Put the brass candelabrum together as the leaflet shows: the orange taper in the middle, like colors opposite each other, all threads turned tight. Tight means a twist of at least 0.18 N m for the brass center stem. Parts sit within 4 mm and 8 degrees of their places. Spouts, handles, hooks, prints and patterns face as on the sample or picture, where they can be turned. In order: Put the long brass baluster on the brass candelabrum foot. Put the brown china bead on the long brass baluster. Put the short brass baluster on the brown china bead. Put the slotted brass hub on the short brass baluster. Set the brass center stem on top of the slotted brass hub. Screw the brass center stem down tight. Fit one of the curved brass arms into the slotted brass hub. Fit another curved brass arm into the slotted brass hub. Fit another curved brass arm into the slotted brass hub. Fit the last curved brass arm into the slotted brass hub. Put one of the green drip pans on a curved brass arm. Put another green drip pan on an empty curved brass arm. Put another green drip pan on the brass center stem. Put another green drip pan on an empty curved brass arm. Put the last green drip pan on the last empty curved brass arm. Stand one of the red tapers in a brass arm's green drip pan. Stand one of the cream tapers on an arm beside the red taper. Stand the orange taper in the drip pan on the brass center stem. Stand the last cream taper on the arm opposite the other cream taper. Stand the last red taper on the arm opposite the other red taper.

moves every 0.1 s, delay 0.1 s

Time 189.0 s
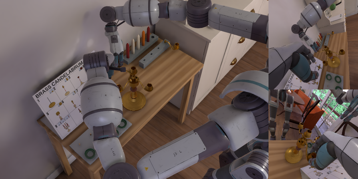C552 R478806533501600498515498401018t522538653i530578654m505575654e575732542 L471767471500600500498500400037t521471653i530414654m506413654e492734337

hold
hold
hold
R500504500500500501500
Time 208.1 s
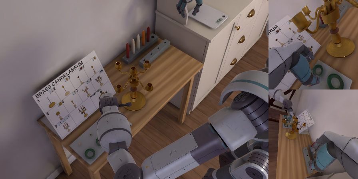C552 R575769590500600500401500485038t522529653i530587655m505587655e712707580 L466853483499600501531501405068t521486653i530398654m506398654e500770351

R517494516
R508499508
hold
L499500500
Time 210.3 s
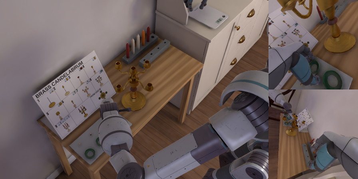C552 R584767598500600500401500485038t522529653i530587655m505587655e718707578 L466865483500600501532501405068t521487653i530398654m506398654e503774354

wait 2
Lt500499500
Lt500496500i500502500m500502500
Lt500493500i500505500m500505500
Lt500494500
Lt500495500i500505500m500505500
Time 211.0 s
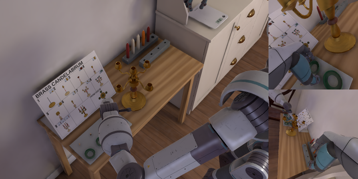C552 R584767598500600500401500485038t522529653i530587655m505587655e718707578 L466865483500600501532501405064t522484653i530400654m506400655e503774353

Lt500496500i500505500m500505500
Li500505500m500505500
Lt500496500i500505500m500505500
Lt500496500i500504500m500505500
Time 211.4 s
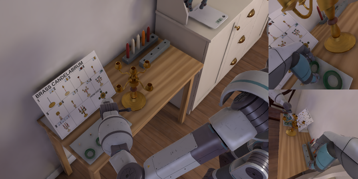C552 R584767598500600500401500485038t522529653i530587655m505587655e718707578 L466864483500600501532501405053t522480653i530407654m506406655e503774353

Lt500501500i500505500m500505500
L500501500t500498500i500501500m500500499
L500502500t500494499i500502499m500500499
Lt500492499
Lm500502500
L499502500i499503500
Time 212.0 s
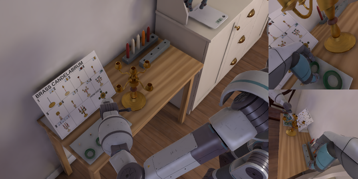C552 R584767598500600500401500485038t522529653i530587655m505587655e718707578 L466865483500600501532501405050t521479653i530410654m506409654e503774353

hold
L500502500
Li500503500
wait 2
L500493500
L499485501
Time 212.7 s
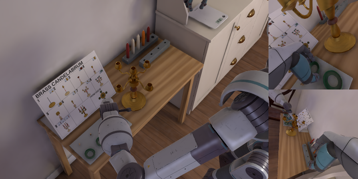C552 R584767598500600500401500485038t522529653i530587655m505587655e718707578 L466865483500600501532501405049t521479653i530410655m505409654e503774353

L497472505
L496463510
L493457517
L491456524
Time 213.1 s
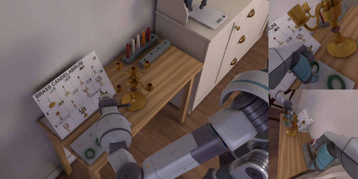C552 R584767598500600500401500485038t522529653i530587655m505587655e718707578 L465854485500600502532501405049t521478653i530409655m505409654e501771353

L490458529499500500500
L490460532
L491462535
L492463537500500501500e488492534
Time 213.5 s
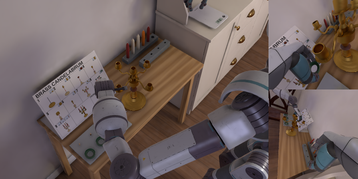C552 R584767598500600500401500485038t522529653i530587655m505587655e718707578 L461835497500600501532501405049t521478653i530409655m505409654e496768362

L495465539
L497466541499501501500
L501469541
L504469542
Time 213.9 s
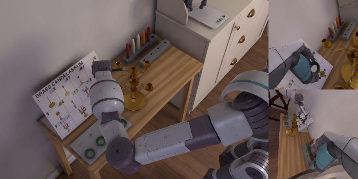C552 R584767598500600500401500485038t522529653i530587655m505587655e718707578 L458821512499600501532501405049t521478653i530409655m505409654e492765378

L511470541
L519472540
L529476535500500501500
L538480528e500496525
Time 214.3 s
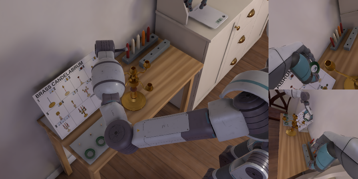C552 R584767598500600500401500485038t522529653i530587655m505587655e718707578 L461808530499600500532500405049t521478653i530409655m505409654e490763395

L544483519500500501500
L548487511
L551493503
L552496497499500500500
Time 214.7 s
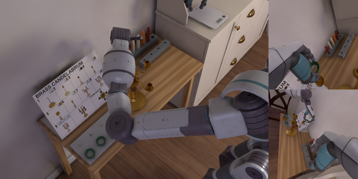C552 R584767598500600500401500485038t522529653i530587655m505587655e718707578 L481799541498600500532500405049t521478653i530409655m505409654e491762403

L552499492
L551501489e503507497
L547506486
L540511486
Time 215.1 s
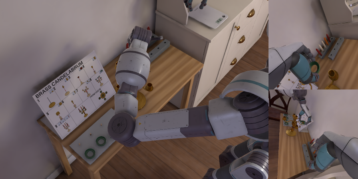C552 R584767598500600500401500485038t522529653i530587655m505587655e718707578 L501798539497600499532500405049t521478653i530409655m505409654e492766403

L526516490
L511515496
L503510499
hold
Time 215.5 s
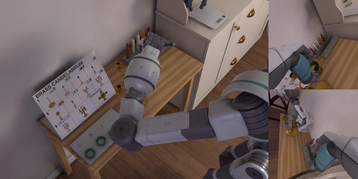C552 R584767598500600500401500485038t522529653i530587655m505587655e718708578 L516804534497600499532500405049t521478653i530409655m505409654e495771401

L500501500
hold
hold
L500501501500500499500
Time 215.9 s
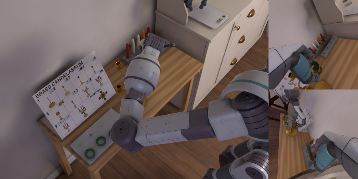C552 R584767598500600500401500485038t522529653i530587655m505587655e718707578 L516805534498600499532500405049t521478653i530409655m505409654e495771400

L500502503501500498500
L500503503
L500504501
L500505500
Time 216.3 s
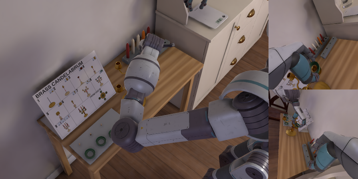C552 R584767598500600500401500485038t522529653i530587655m505587655e718707578 L517806535500600500532500405049t521478653i530409655m505409654e495772401

L500505500
L500505500
L500505500
L500505500
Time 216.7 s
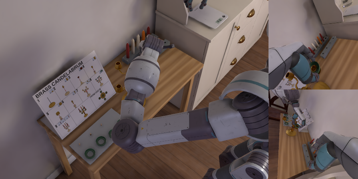C552 R584767598500600500401500485038t522529653i530587655m505587655e718707578 L517808535499600500532500405049t521478653i530409655m505409654e496773400

L500505500
L500505499
L500505499
L499505500
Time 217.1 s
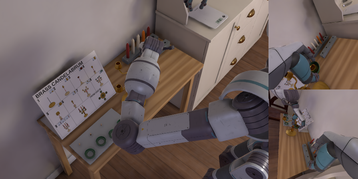C552 R584767598500600500401500485038t522529653i530587655m505587655e718707578 L517810535499600500532500405049t521478653i530409655m505409654e497774400

L499505500
L500505500
L500504500
hold
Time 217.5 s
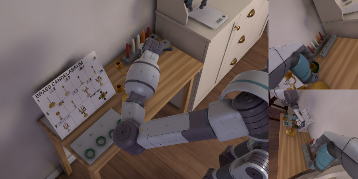C552 R584767598500600500401500485038t522529653i530587655m505587655e718707578 L516812535499600500532500405049t521478653i530409655m505409654e497775399

L500501500
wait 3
Lt500495500
Lt500498500i500502500m500501500
Lt500501500i500499500m500499500
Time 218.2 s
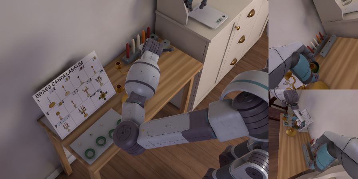C552 R584767598500600500401500485038t522529653i530587655m505587655e718707578 L516813535499600500531500405051t521479653i530409655m505408655e497775399

hold
Lt500501500i500499500m500499500
Lt500501500i500499500m500499500
Lt500502500i500498500m500498500
Lt500506500i500493500m500493500
Li500492500m500493500
Lt500503500
hold
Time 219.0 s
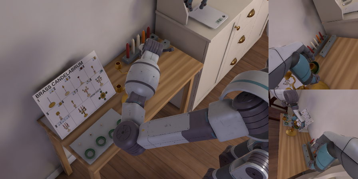C552 R584767598500600500401500485038t522529653i530587655m505587655e718707578 L516813535499600500531500405062t521484653i530402655m505402655e497775399

Lt500499500
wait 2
L500490500
L500478499t500502500i500498500m501498500e493489502
L498465495e490482500
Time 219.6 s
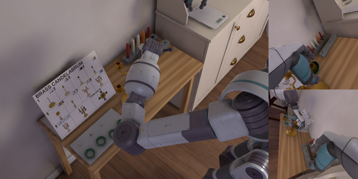C552 R584767598500600500401500485038t522529653i530587655m505587655e718708578 L516811535499600500532500405064t521484653i530400655m505400655e497775399

L495459488500499500500m500498500e489480495
L489459478
L484466467500499500500
L480473460500499500500
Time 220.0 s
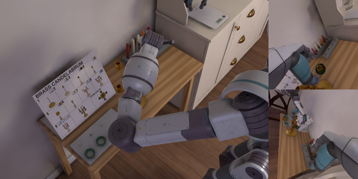C552 R584767598500600500401500485038t522529653i530587655m505587655e718707578 L514795530499600500533501405068t521486653i530398655m506398655e492767396

L478479457500498500500
L478485455
L478491454499499499500e498481450
L477496454499498499500e501480448
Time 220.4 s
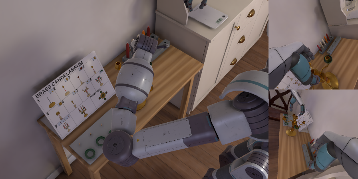C552 R584767598500600500401500485038t522529653i530587655m505587655e718707578 L505785511499600501535502406068t521486653i530398655m506398655e489760377

L476500454e505482447
L477507454500498500500e509484447
L478514456500498500500e511484448
L479522459500498500500e513484453
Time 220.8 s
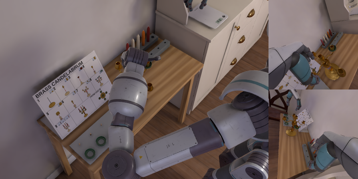C552 R584767598500600500401500485038t522529653i530587655m505587655e718707578 L494785491499600501537501407068t521486653i530398655m506398655e491752354

L480530463
L483536469500498500500
L485542475500498500500
L489547481500498500500
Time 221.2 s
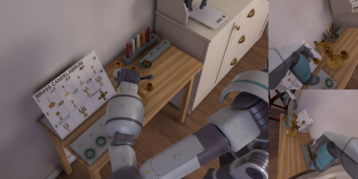C552 R584767598500600500401500485038t522529653i530587655m505587655e718708578 L486797475499600501540501408068t521486653i530398655m506398655e497746335

L491549486500498500500
L494550491500498500500
L496551495500498500500
L498552499
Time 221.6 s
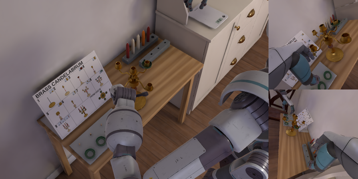C552 R584767598500600500401500485038t522529653i530587655m505587655e718708578 L482819468499600501542501409068t521486653i530398655m506398655e501750330

L500552503500499500500e505522509
L501551506e505524511
L502547507500499501500e506525512
L503538505
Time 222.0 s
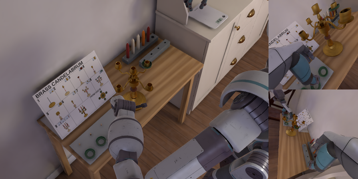C552 R584767598500600500401500485038t522529653i530587655m505587655e718707578 L481841469500600501543501410068t521486653i530398655m506398655e504759333

L501524504
L500512501
L501504500
hold
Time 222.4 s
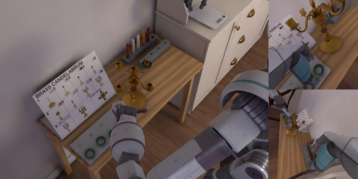C552 R584767598500600500401500485038t522529653i530587655m505587655e718707578 L482853470499600501544501410068t521486653i530398655m506398655e505766336

hold
L500506502
L501514503501500499500
L501520503
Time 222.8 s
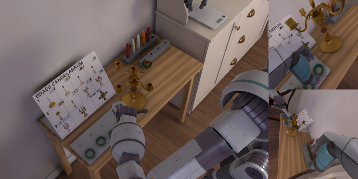C552 R584767598500600500401500485038t522529653i530587655m505587655e718707578 L482854470499600501544501410068t521486653i530398655m506398655e506767337

L500521502
L500517500
L500511500
L500507500
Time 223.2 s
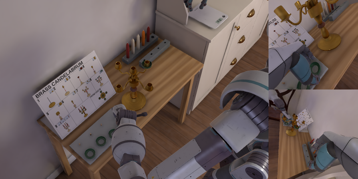C552 R584767598500600500401500485038t522529653i530587655m505587655e718707578 L483863471500600502544501410068t521486653i530398655m506398655e507771339

L501505500
hold
hold
hold
L500501500
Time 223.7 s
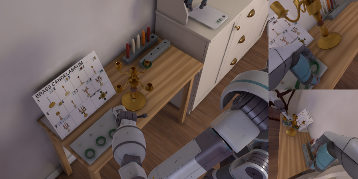C552 R584767598500600500401500485038t522529653i530587655m505587655e718707578 L483865471500600502544502410068t521486653i530398655m506398654e508772339

L500502500
L500503500
L500500500m501499500
hold
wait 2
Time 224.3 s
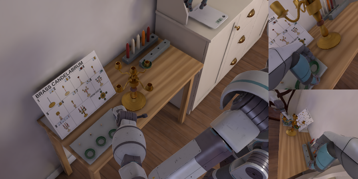C552 R584767598500600500401500485038t522529653i530587655m505587655e718707578 L483865471500600502544502410068t521486653i530398655m506398654e508772339

hold
Lm499499500
Lt500498500i500501500m499501500
Lt500495500i500505500m500505500
Lm500505500
Lt500495500i500505500m500505500
Lt500501500i500505500m500505500
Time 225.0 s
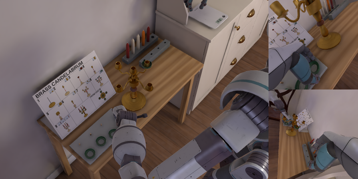C552 R584767598500600500401500485038t522529653i530587655m505587655e718707578 L483865471500600502544502410063t521483653i530401655m506400654e508772339

L500501500i500505500m500505500
Li500506500m500505500
L500502500i500506500m500505500
Li500506500m500505500
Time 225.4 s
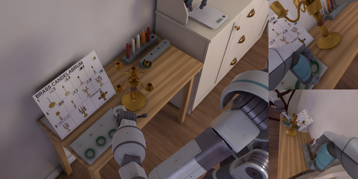C552 R584767598500600500401500485038t522529653i530587655m505587655e718707578 L483865471500600502544502410056t521484653i530407655m506407654e508772339

Li500506499m500505500
Li500507499m500505500
Li500506500m500505500
L500502499i500501500m500499500
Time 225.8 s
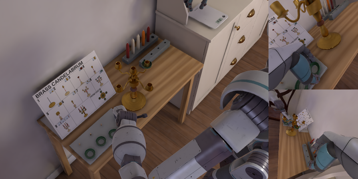C552 R584767598500600500401500485038t522529653i530587655m505587655e718707578 L483865471500600502544502410052t521484653i530411655m506412654e508772339

L500503499t500494500m500499500
Lt501490499i500501499m500500499
Lt501491500m500501500
Li500504500m500503500
Lt500493500
hold
L500499500
L499494500
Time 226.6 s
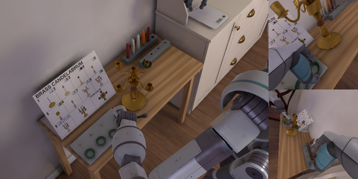C552 R584767598500600500401500485038t522529653i530587655m505587655e718707578 L483865471500600502544502410049t521483654i530414655m506413654e508772339

L497487501
L488478503
L478472505
L468469509
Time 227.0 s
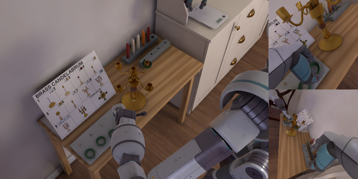C552 R584767598500600500401500485038t522529653i530587655m505587655e718707578 L480859472500600502544502410049t521482654i530413655m506413655e506770339

L463469512499500499500
L461470515
L461470517
L463470519
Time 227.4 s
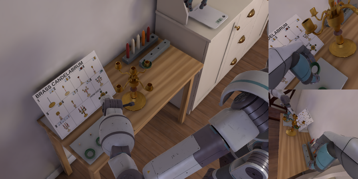C552 R584767598500600500401500485038t522529653i530587655m505587655e718707578 L465846477500600501544501410049t521482654i530413655m506413655e501764344

L465470522
L468470525e486493529
L471469528499500500500
L478467532
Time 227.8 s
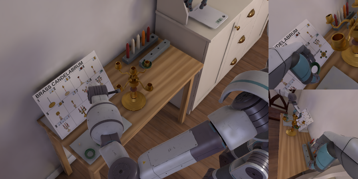C552 R584767598500600500401500485038t522529653i530587655m505587655e718707578 L449833486501600501544500410049t521482654i530413655m506413655e495761355

L486467535
L495467537500500500500
L505469539
L517472538
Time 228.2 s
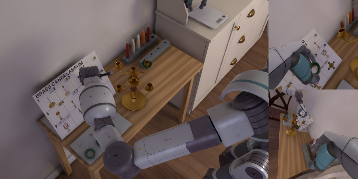C552 R584767598500600500401500485038t522529653i530587655m505587655e718707578 L443818502501600500544499410049t521482654i530413655m506413655e490759370

L525475537499499500500e495496529
L531479535e496497527
L535482532e498499524
L539486529
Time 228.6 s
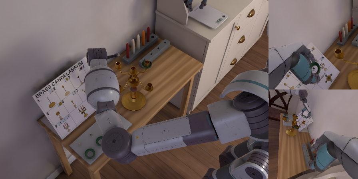C552 R584767598500600500401500485038t522529653i530587655m505587655e718707578 L453807518502600499544499410049t521482654i530413655m506413655e488758383

L541487527500501499500
L540493523
L535498519
L523504512
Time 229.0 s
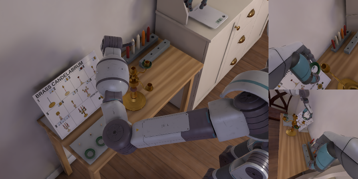C552 R584767598500600500401500485038t522529653i530587655m505587655e718707578 L470802530502600499544498410049t521482654i530413655m506413655e489760393

L510508505
L503506501
L500502500
hold
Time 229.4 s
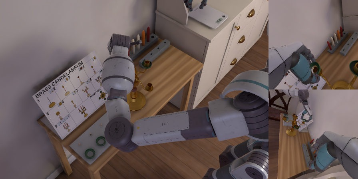C552 R584767598500600500401500485038t522529653i530587655m505587655e718707578 L477804533502600499544498410049t521482654i530413655m506413655e490762396

hold
hold
L500502500501500499500
L499504500
